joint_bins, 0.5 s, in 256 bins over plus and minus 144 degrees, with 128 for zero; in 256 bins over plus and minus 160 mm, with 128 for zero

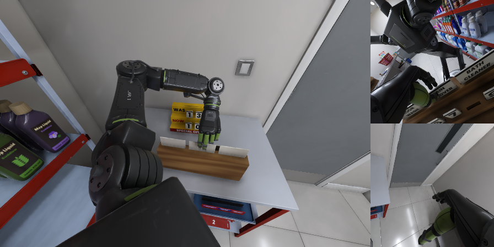R joints 145 51 -94 100 -77 98 -130, 406 -228 500, 0 0 -100, 100 0 0, 96, tips 15 -12 123, 21 106 124, 4 106 125, -13 107 122, -28 104 102. L joints 126 70 -134 105 143 -93 -109, 304 304 190, -11 -11 -99, 69 70 -16, 14, tips 15 -32 125, 24 -61 126, 6 -62 126, -10 -40 66, -22 -39 59. Torso joints 452. Base. Head 57 41. Camera 68 72 579, 41 63 -66, 84 -55 0

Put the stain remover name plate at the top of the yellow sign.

128 128 128 128 128 128 128 255 128 128 128 128 128 128 128 128 128 128 128 128 128 128 128 126 129 130 128 127 128 128 0 128 122 128 128 135 128 128 134 128 128 128 128 128 128 128 128 128 128 128 128 128
